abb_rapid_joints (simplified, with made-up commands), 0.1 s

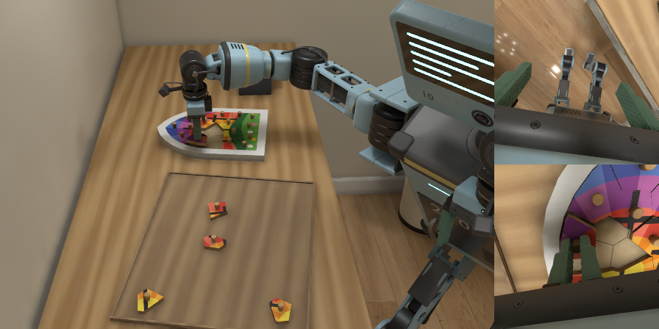R joints 124 107 -88 77 -91 94 5, 263 -757 55, 0 0 -100, -57 -82 0, 11. L joints 140 27 -60 114 -58 115 -81, 350 107 289, 0 0 -100, 0 -100 0, 110. Torso joints 332. Base. Camera 1004 322 915, -52 -61 -60, -76 66 -1
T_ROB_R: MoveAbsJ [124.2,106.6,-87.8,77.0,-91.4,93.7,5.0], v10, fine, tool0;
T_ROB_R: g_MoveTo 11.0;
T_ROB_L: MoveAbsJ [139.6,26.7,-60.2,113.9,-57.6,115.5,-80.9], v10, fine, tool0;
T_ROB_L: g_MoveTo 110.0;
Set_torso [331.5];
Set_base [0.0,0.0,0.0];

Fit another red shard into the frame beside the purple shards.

T_ROB_R: MoveAbsJ [124.0,106.6,-88.0,77.1,-91.3,93.3,4.5], v20, fine, tool0;
T_ROB_R: g_MoveTo 7.0;
